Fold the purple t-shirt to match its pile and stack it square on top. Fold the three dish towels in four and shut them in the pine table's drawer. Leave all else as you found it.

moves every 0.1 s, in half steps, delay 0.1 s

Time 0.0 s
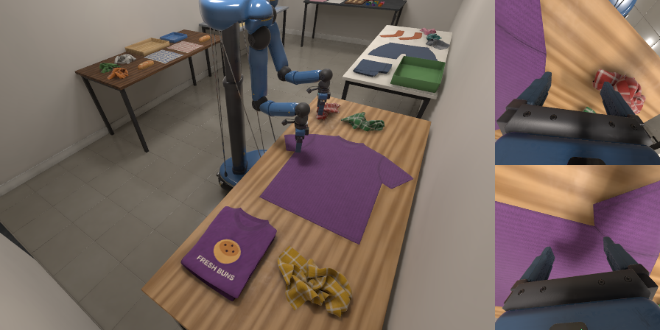C543 R565728532500600500516500599094e514690590 L611719609500600500516500599094e559680666

hold
E509497
E531490
E562480
E595470
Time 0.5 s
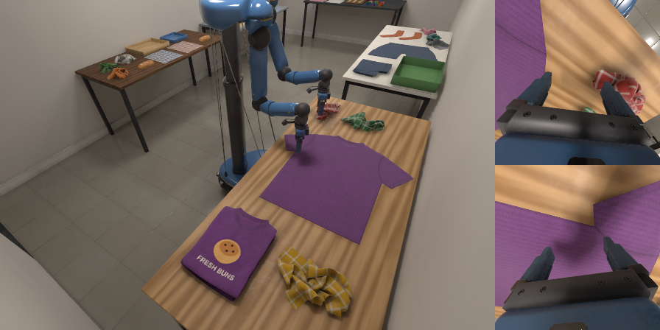C543 R565728532500600500516500599094e514690590 L611719609500600500516500599094e559680666

E621461
E637456
E641455
E632458
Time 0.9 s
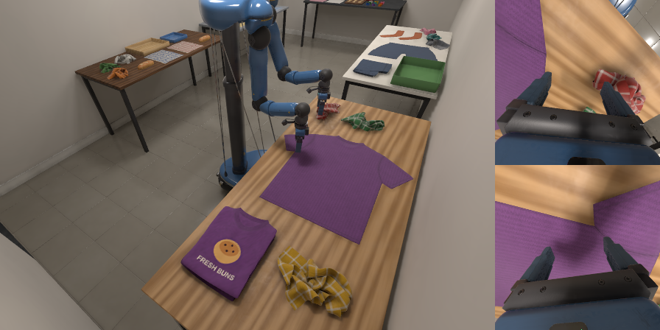C543 R565728532500600500516500599094e514690590 L611719609500600500516500599094e559680666

E611464
E580474
hold
hold
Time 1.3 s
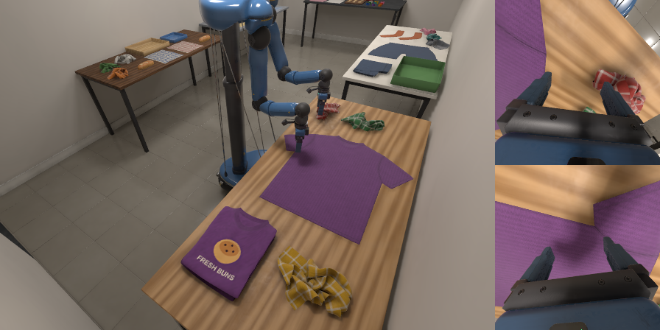C543 R565728532500600500516500599094e514690590 L611719609500600500516500599094e559680666

hold
hold
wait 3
E498500
E484499
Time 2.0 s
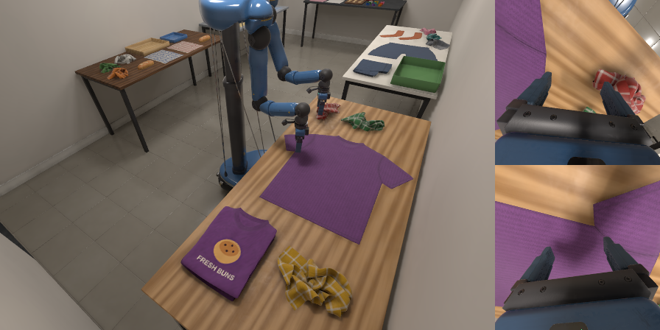C543 R565728532500600500516500599094e514690590 L611719609500600500516500599094e559680666

E460499
E431498
E402497
E376496
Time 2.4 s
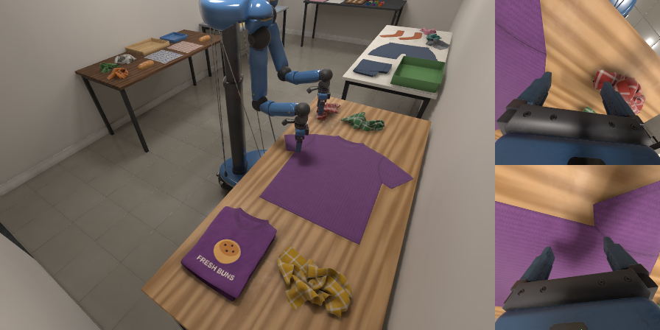C543 R565728532500600500516500599094e514690590 L611719609500600500516500599094e559680666

E356496
E343495
E338495
E339495
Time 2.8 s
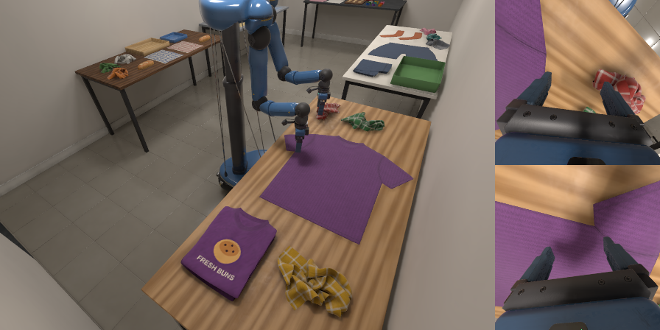C543 R565728532500600500516500599094e514690590 L611719609500600500516500599094e559680666

E348496
E364496
E386497
E413497
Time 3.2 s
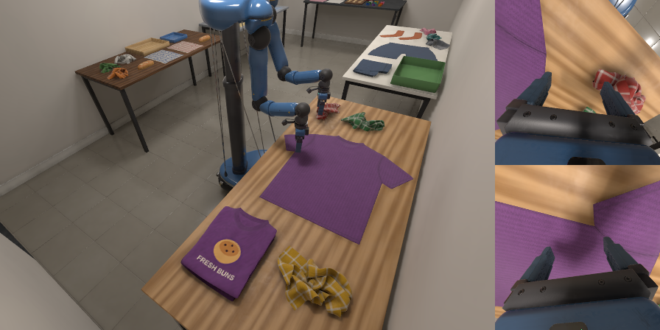C543 R565728532500600500516500599094e514690590 L611719609500600500516500599094e559680666

E445498
hold
hold
hold
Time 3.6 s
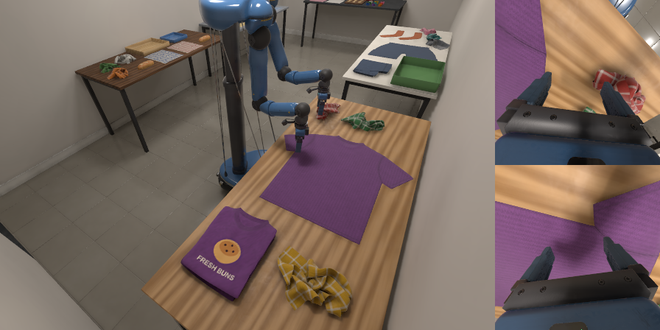C543 R565728532500600500516500599094e514690590 L611719609500600500516500599094e559680666

hold
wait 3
R500494500 L500494500
R500482500e500484500 L500482500e500484500
R500468500e500466500 L500468500e500466500
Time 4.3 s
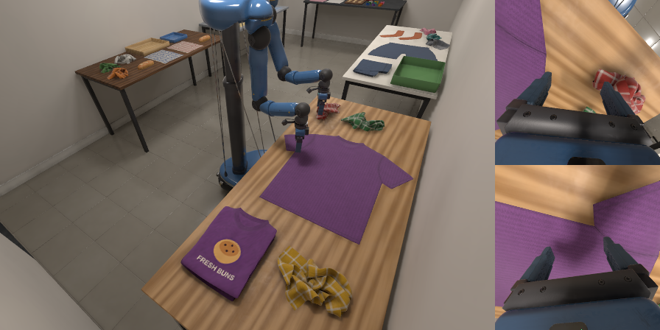C543 R565728532500600500516500599094e514690589 L611718609500600500516500599094e559680666

R500456500e500458500 L500456500e500458500
R498450501e501460498 L498450501e501458498
R500452500e501460498 L500452500e501460498
R500460500e500460500 L500460500e500460500
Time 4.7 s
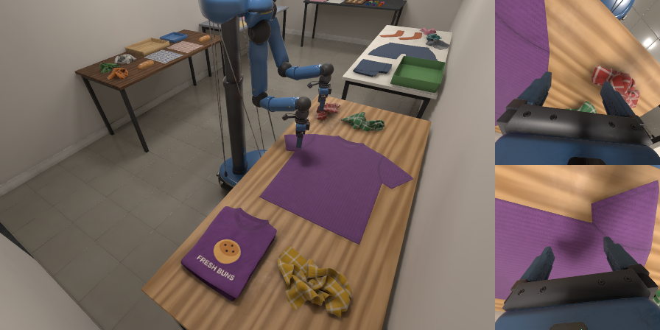C543 R565718532500600500516500599094e514682589 L611709609500600500516500599094e559672666

R500462500e500460500 L500462500e500460500
R500462500e500460500 L500462500e500460500
R500460500e500460500 L500460500e500460500
R499460502e500460500 L499460502e500460500
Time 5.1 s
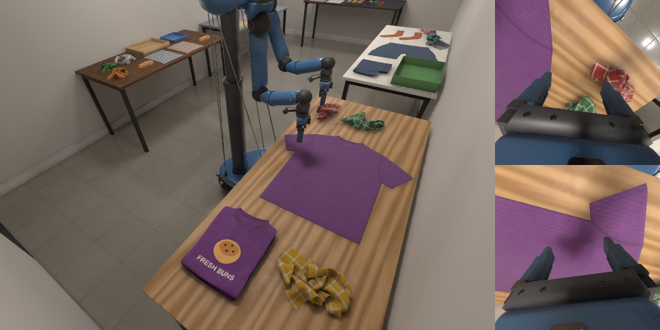C543 R565709532500600500516500599094e514673589 L611700609500600500516500599094e559663666

R499470502e497460503 L499470502e498462501
R500486500e497474503 L500486500e497476503
hold
hold
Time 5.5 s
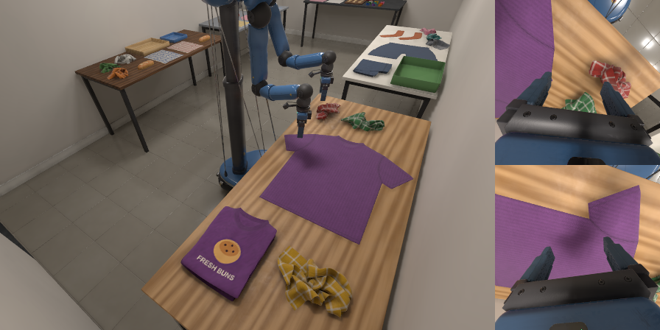C543 R565703532500600500516500599094e514665590 L611694609500600500516500599094e559655666

hold
L500498500
hold
B499497498
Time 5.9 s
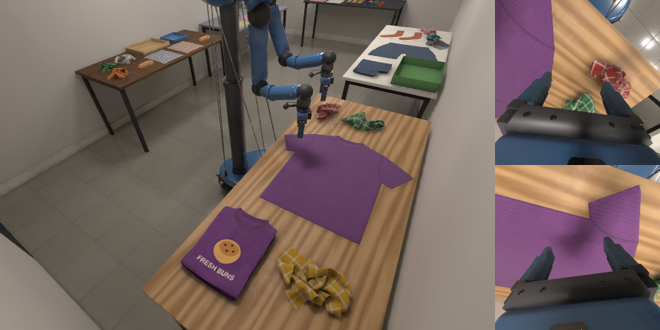C543 R566703532500600500516500599094e514665590 L611694609500600500516500599094e559655666

B498492493
B497485488
R497502495 B495479482
B493473477
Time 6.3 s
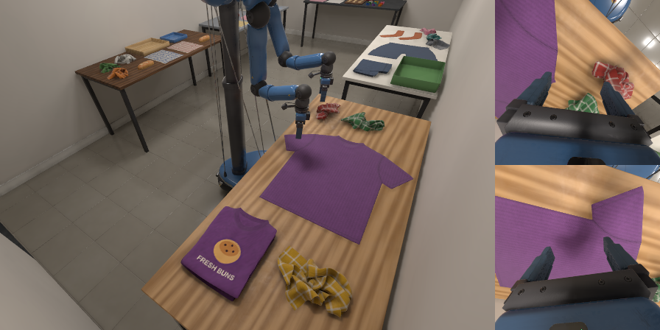C543 R561703527500600500518500598094e510665584 L609694603500600500518500598094e557655658

B492467473
B491463469
B489460466
B488458464
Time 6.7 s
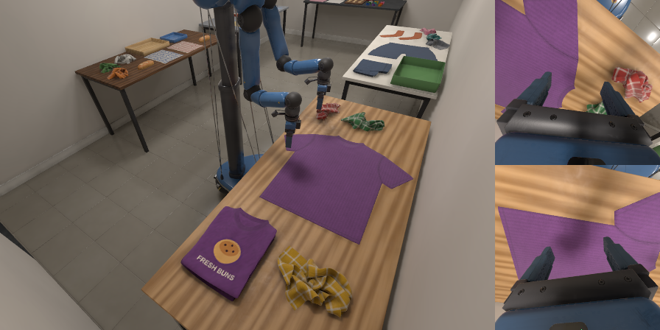C543 R546703510500600500526500597094e501665572 L599694582500600500526500597094e553655644

B488455462
B488454461
B488455461
B488456462
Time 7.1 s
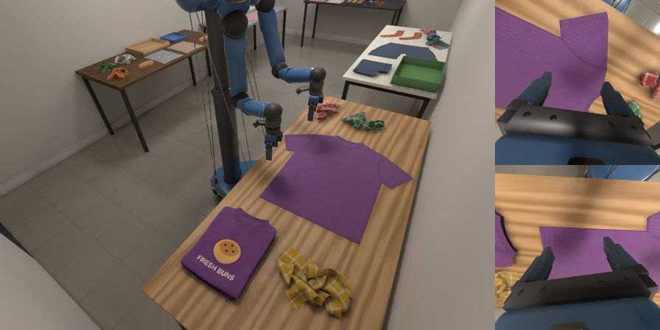C543 R521703487500600500537500593094e483665554 L582694552500600500537500593094e543655619

B489457464
B490460466
B491464469
B492469473
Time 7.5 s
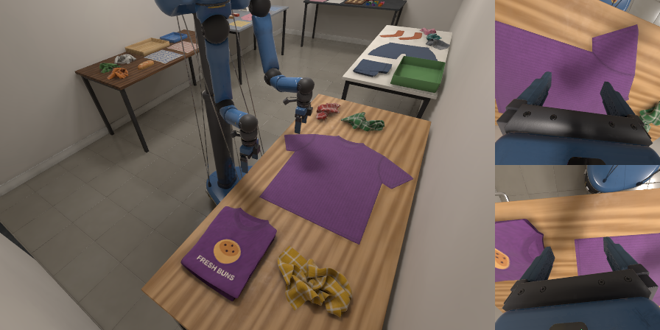C543 R491703466500600500548500588094e460665536 L560694523500600500548500588094e529655592

B493473477
B495479482
B497485487
L502500504 B498492493
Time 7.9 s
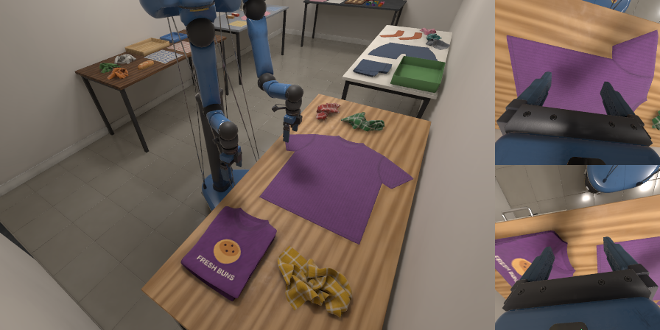C543 R475703457500600500554499584094e451665531 L548694510500600500554500584094e523655583

hold
hold
hold
hold
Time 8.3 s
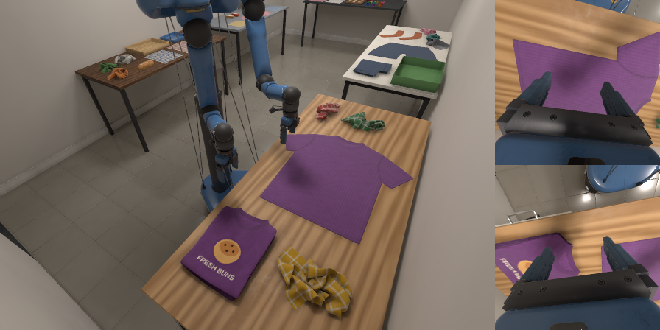C543 R473703456500600500555500584094e449665529 L546694507500600500555500584094e521655581

hold
hold
E505502
E526508
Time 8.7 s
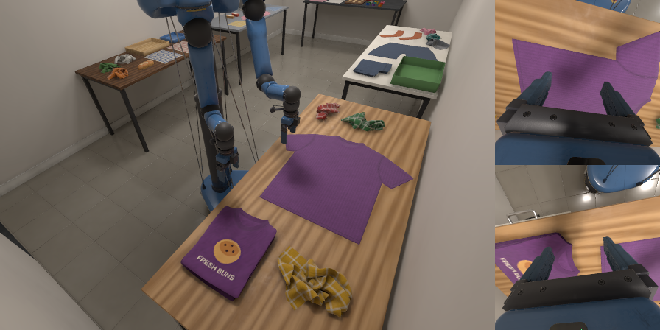C543 R473703456500600500555500584094e449665529 L546694508500600500555500584094e521655581

E557517
E588525
E605530
E603529
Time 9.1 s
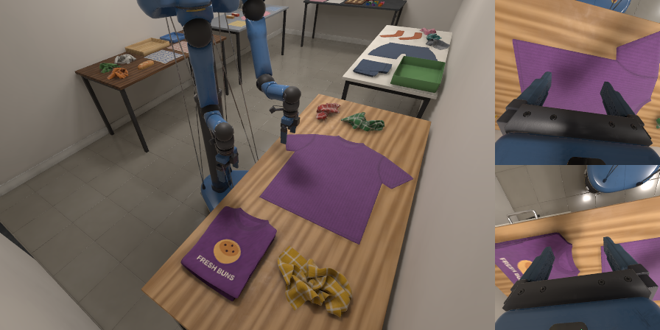C543 R473703456500600500555500584094e449665529 L546694508500600500555500584094e521655581

E581523
E548514
hold
hold
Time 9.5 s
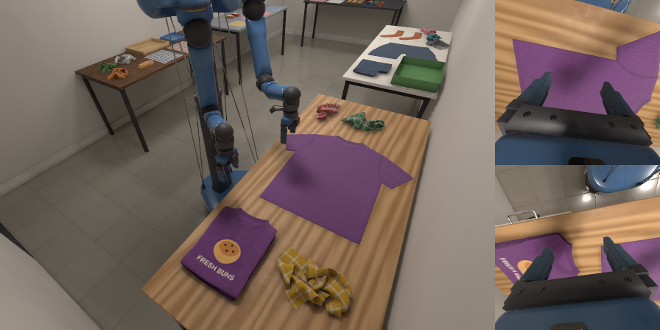C543 R473703456500600500555500584094e449665529 L546694507500600500555500584094e521655581

hold
hold
hold
hold
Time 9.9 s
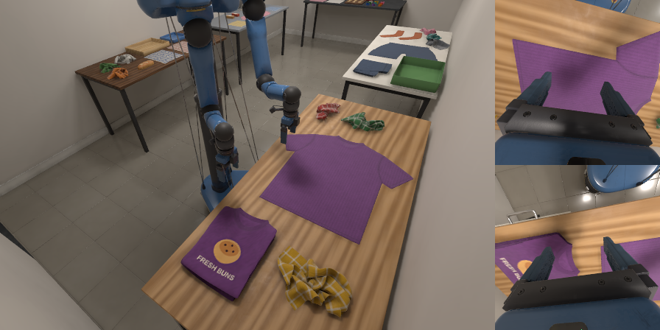C543 R473703456500600500555500584094e449665529 L546694508500600500555500584094e521655581

R506506501500492500500 L502508510500504500500
R517512502500484500495 L506516523500510500495
R525518504500478500500 L510522534500516500500
R530522502500472500492 L511528541500518500492
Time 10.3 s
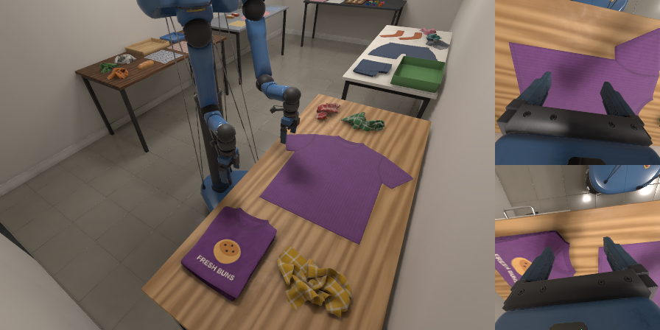C543 R475705456500600500547500588094e449665529 L547696511500600500559500581094e521656583

R530524502500470500500 L510532543500520500500
R530524502500468500496 L511530541500520500496
R531524500498468499500 L512530542500520500500
R531524500498470499496 L512532542500520500496
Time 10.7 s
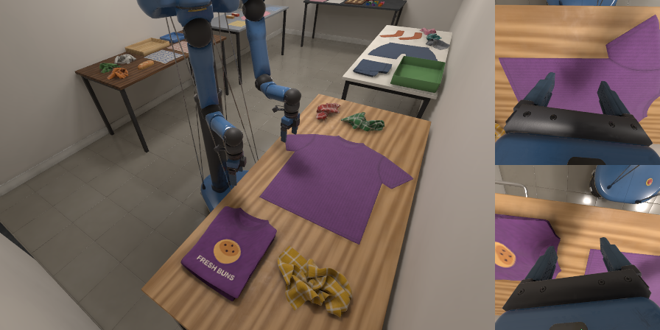C543 R482711456499600500525500597082e450665528 L549703520500600500571500571082e519660592

R532524503500470500500 L510532543500520500500
R532524503501470498497 L510530543500520500497
R530524502501470498500 L511530544501520498500
R530524502500468500497 L511532544501520498497
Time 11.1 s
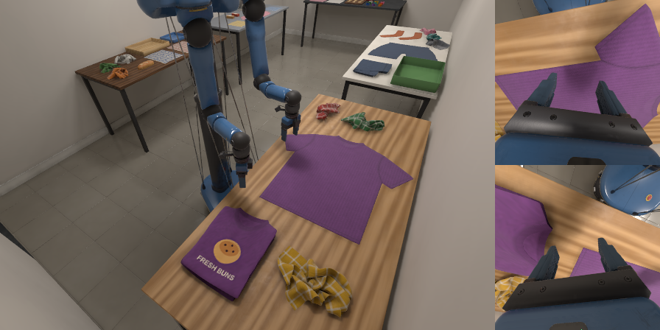C543 R489716457500600500502500600075e451665527 L552710530500600500581500559075e517662600

R530524502500468500500 L512532542500520500500
R531524500500470500497 L511530541500520500497
R530524502500470500500 L510530543500520500500
R532524503500470500496 L511532544500520500496
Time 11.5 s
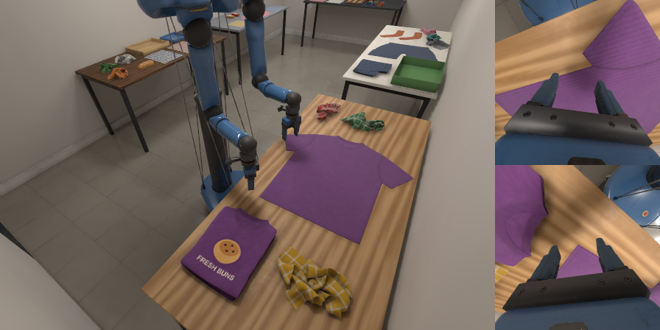C543 R497723457499600500475499597069e453665524 L554718541500600500590500543069e514664610

R533524501498470499500 L511530544500520500500
R530524502499470497497 L511530544501518498497
R530524502501468498500 L510532543501518498500
R531522500500468500496 L511532541500520500496
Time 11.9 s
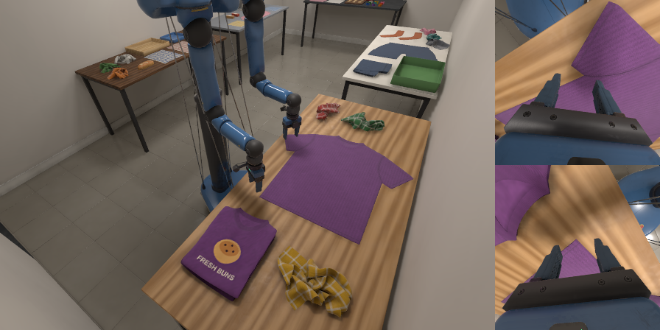C543 R504729457500600500452500588062e456664521 L557725550500600500596500529062e511665616

R530524502500470500500 L512530542500520500500
R530524502500470500497 L512530542500520500497
R533524501500470500500 L510532543500520500500
R532524503500470500497 L510530543501520498497
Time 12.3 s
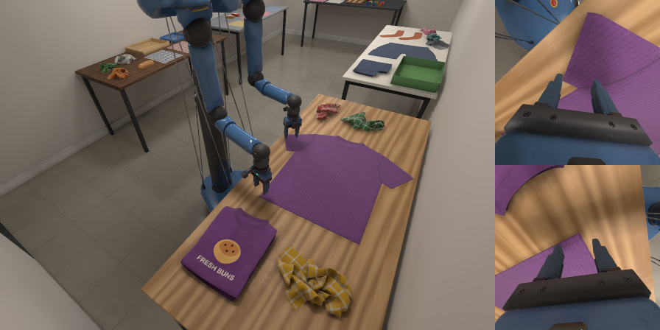C543 R510733458500600500435499576055e459664518 L559731559500600500599500516055e509665619

R530524502498470499500 L510530543501520498500
R529522501499470497500 L511530541500520500500
R524516501501476498500 L508524533500514500500
R515512501500484500500 L505514521500510500500
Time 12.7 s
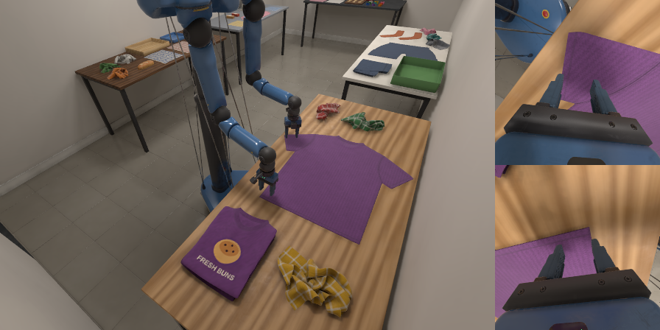C543 R517739458500600500419500559052e463663515 L561738568500600500600500501052e506665623

R506506501 L504506511
R502502501500498500497 L501502503501502498497
R500500500500500500497 L500500500501500498497
hold
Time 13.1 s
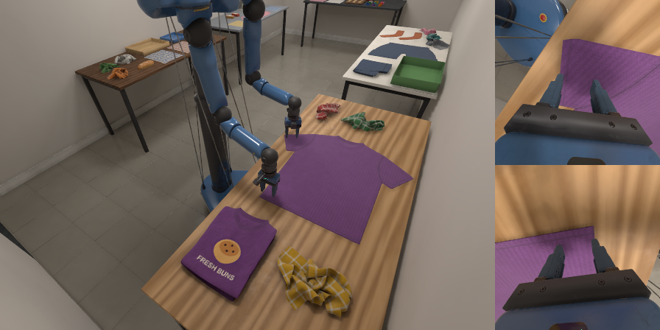C543 R519740458500600500416500555052e464662514 L562740570500600500600500497052e505665623

hold
hold
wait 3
L502498501
hold
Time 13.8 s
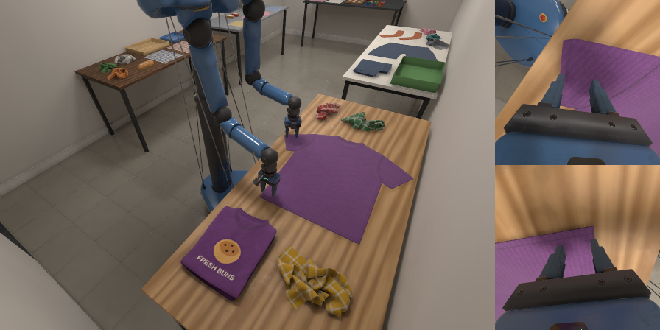C543 R519740458500600500416500555049e465662514 L562740570500600500600500497049e505665623

hold
hold
R500506500 L499508502
R500514500 L497516501
R499522502 L498522499
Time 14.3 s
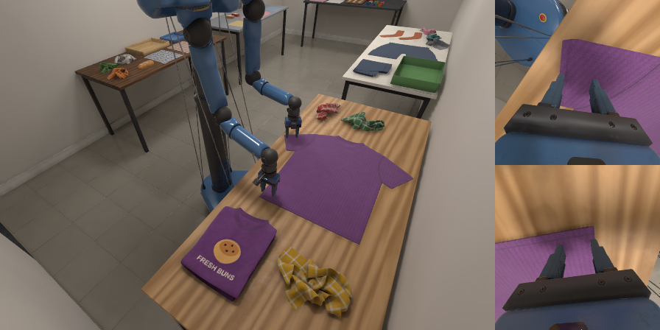C543 R518741458500600500416500555049e465662514 L562740570500600500600500497049e505665623

R497526501 L500526500
R498522499 L500524500
R500514500 L500516500
hold
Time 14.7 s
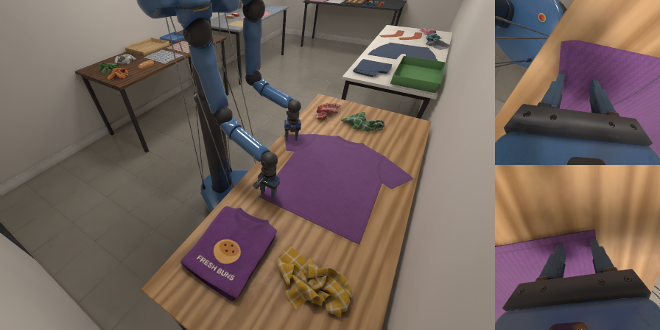C543 R518746458500600500416500555049e466662513 L562746570500600500600500497049e506665622

R500500500
L498500499
hold
L500500500
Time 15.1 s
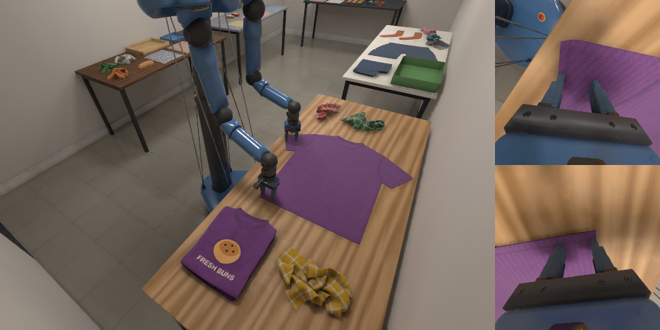C543 R518747458500600500416500555049e466662513 L562747570500600500600500497049e506665622

R500502500 L500502500
L500504500
R500502500 L500506500
R500502500 L500506500
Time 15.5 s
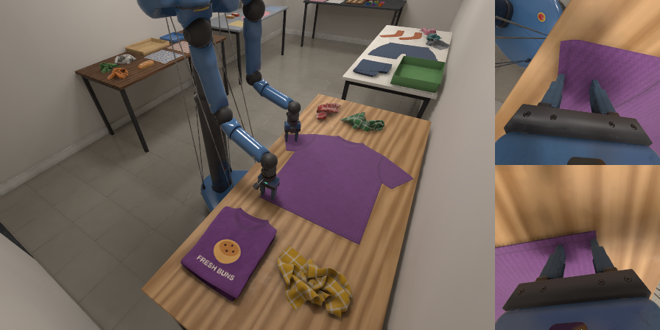C543 R518747458500600500416500555049e466662513 L562747570500600500600500497049e506665622

R500502500 L500504500
R500504500 L500506500
R500504500
R500504500500500500494 L499506502500500500494
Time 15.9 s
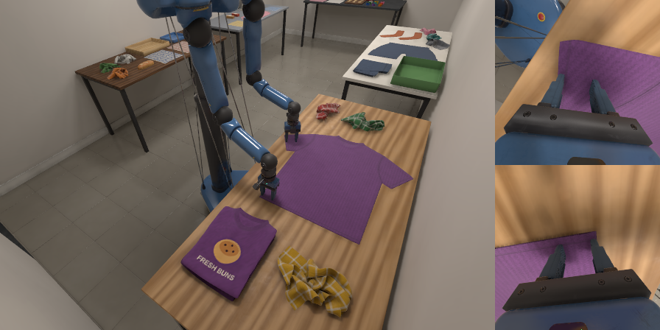C543 R518748458500600500416500555049e466662512 L562748570500600500600500497049e506665622

R500506500
R500506500
R500508500
R500506500 L500506500
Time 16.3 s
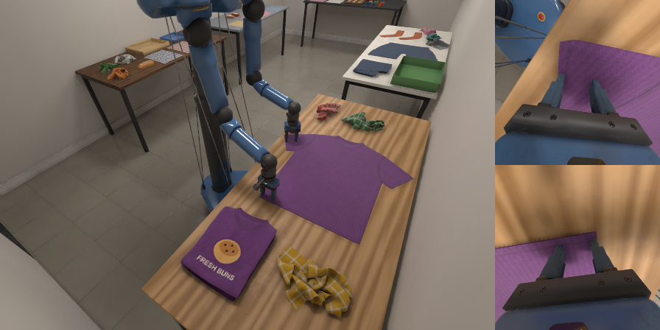C543 R518748458500600500416500555048e466662512 L562748570500600500600500497044e506665622

hold
R499506502502500501494 L500506500500500500493
hold
R497506501500500500494 L499506502500500500495
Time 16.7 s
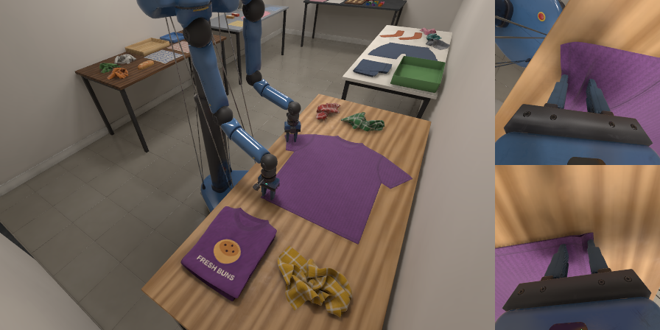C543 R518748458500600500416500555038e466662512 L562748570500600500600500497037e506665622

hold
R498506504502500501494 L499504502500500500494
hold
R499506502501500503494 L500506500501498498494
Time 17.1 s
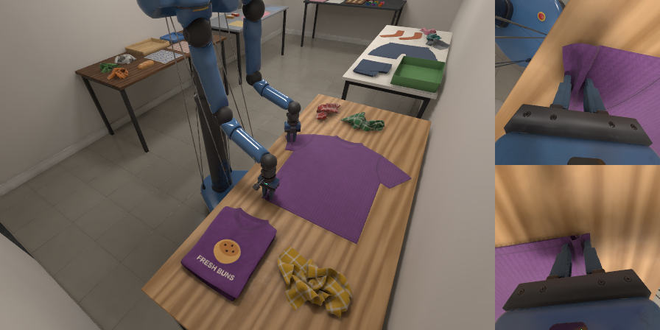C543 R518748458501600500416501555026e466662512 L562748570500600499600500497027e506665622

hold
R497506501500500500494 L499506502502500501494
hold
R499506502502500501495 L499506502500500500494
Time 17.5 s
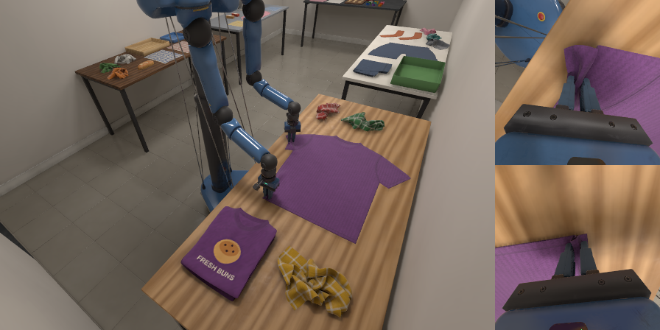C543 R518748458501600499416501555015e466662512 L562748570500600500600500498016e506665622

hold
R499504502502500501495 L499506502500500500497
hold
R499506502 L499508502
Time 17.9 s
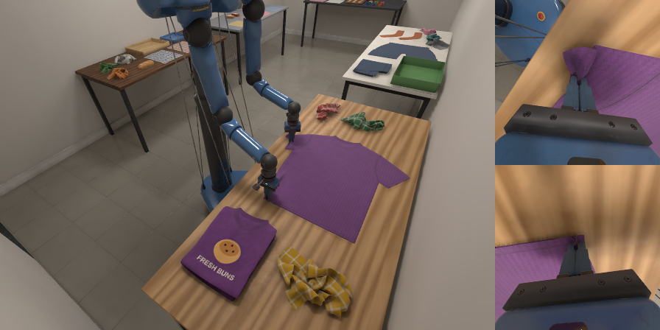C543 R518748458500600500416500555005e466662512 L562748570500600500600499498006e506665622

hold
L499506502
hold
hold
hold
L499508502
hold
L499506502
hold
hold
hold
L499508502
hold
L499506502
hold
hold
hold
R499504502 L499508502
hold
R500506500 L499506502
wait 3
L499508502
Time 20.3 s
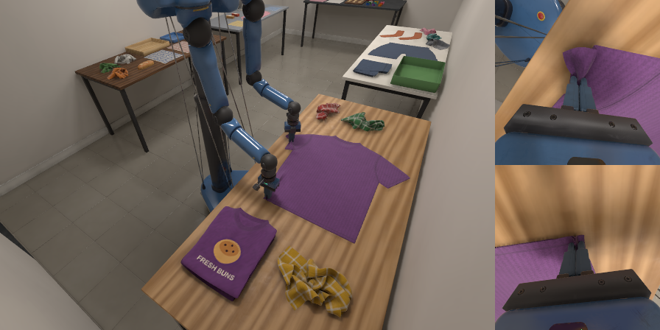C543 R518748458500600500416500555005e466662512 L562748570501600500600499498006e506665622

hold
hold
L499506502
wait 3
L499508502
hold
hold
L499506502
hold
hold
L499508502
hold
L499506502
hold
hold
L499508502
hold
hold
L499506502
hold
hold
L499508502
hold
hold
L499506502
hold
hold
L499508502
hold
hold
R496496503 L496496503
R493486505 L493484505
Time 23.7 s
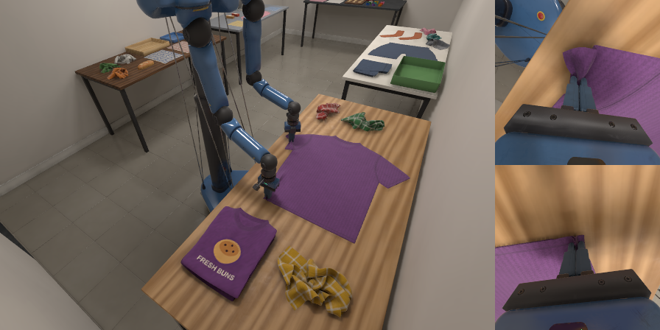C543 R518748458500600500416500555005e466662512 L562748570501600500600499498006e506665622

R483482512 L483478512
R470482519 L470478519
R461488525 L460482527
R456492529 L456488529
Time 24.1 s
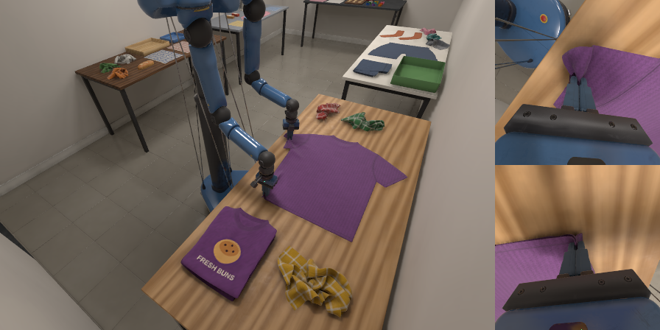C543 R515745460500600501416500555005e462663516 L559744572500600500600500498005e502665626

R456496529 L456494529
R460498527 L460496527
R461498525 L462498526
R461498525 L462498526
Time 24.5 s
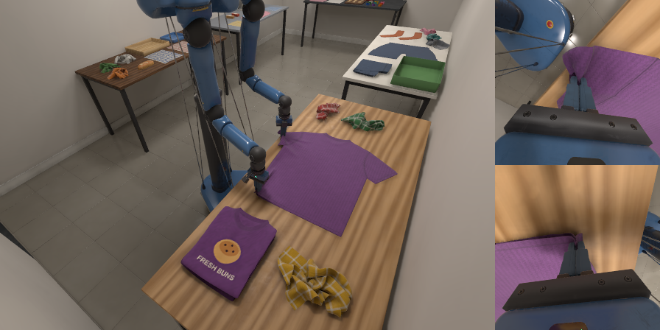C543 R505743467500600500416500555005e454665524 L549742579501600500600499498005e495663634

R460500527 L460498527
R459500528 L458498526
R459498528 L460498527
R460498527 L459500528
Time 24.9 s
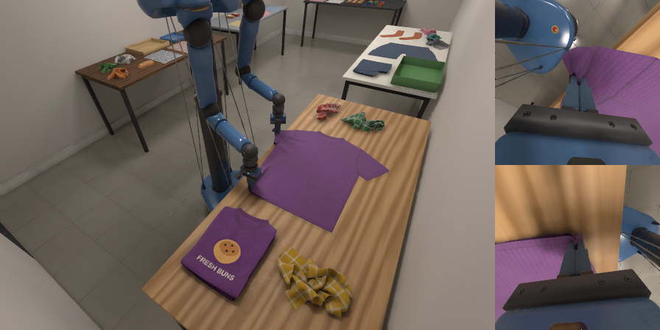C543 R496743473500600501416500555005e447665532 L540742584501600500600499498005e489661642

R460500527 L460500527
R460500527 L460500527
R460500527 L459500528
R460500527 L460498527
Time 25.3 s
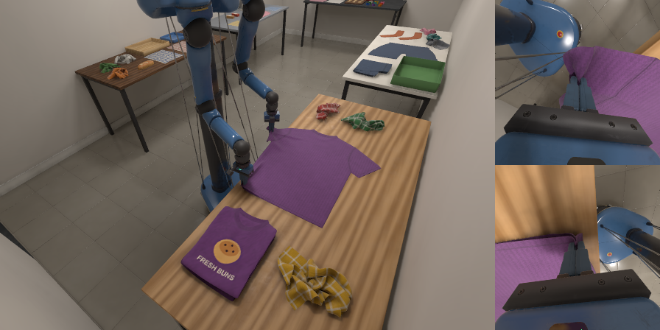C543 R487743479500600501416500555005e441664541 L531741590501600500600499498005e485657651

R467500521 L467498521
R477500515 L477500515
L490500506
hold
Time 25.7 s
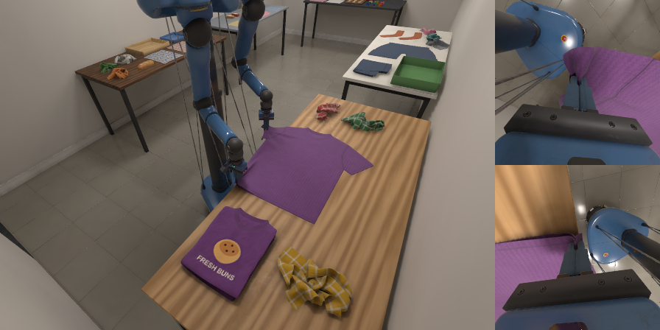C543 R479743484500600501416500555005e437663548 L523741596501600500600499498005e484653659

R501500498
hold
hold
hold
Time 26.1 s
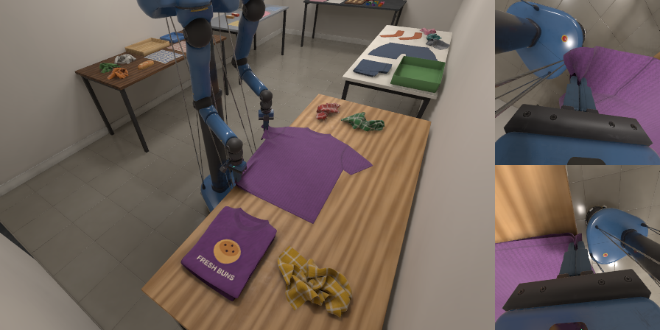C543 R480743483500600501416500555005e437663548 L524741595500600500600500498005e484653659

hold
hold
hold
hold
